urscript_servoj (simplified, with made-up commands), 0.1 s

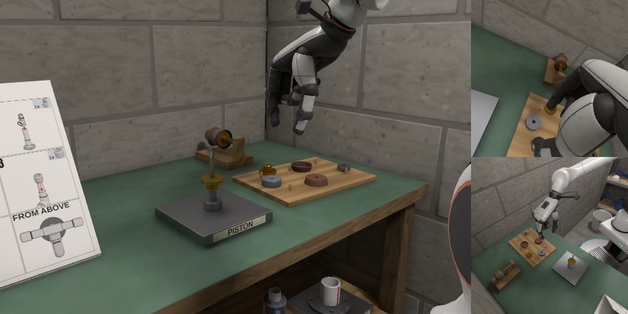R joints 20 12 102 24 48 -62, 654 -95 927, -2 14 -99, 99 16 0, 36, tips 21 27 176, 21 106 178, 9 62 105, -14 57 94, -30 56 85. Torso joints 385. Base. Camera -91 280 1095, 90 -32 -28, -34 -94 -1
servoj([0.3540, 0.2033, 1.7872, 0.4241, 0.8394, -1.0848])
rq_move(188)
set_thumb([0.021, 0.027, 0.176])
set_index([0.021, 0.106, 0.178])
set_middle([0.009, 0.062, 0.105])
set_ring([-0.014, 0.057, 0.094])
set_little([-0.030, 0.056, 0.085])
set_torso([0.385])
set_base([0.000, 0.000, 0.0000])

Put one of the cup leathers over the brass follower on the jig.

servoj([0.4234, 0.2917, 1.7135, 0.4506, 0.8631, -1.1780])
set_middle([0.009, 0.062, 0.106])
set_base([0.000, 0.000, -0.0001])
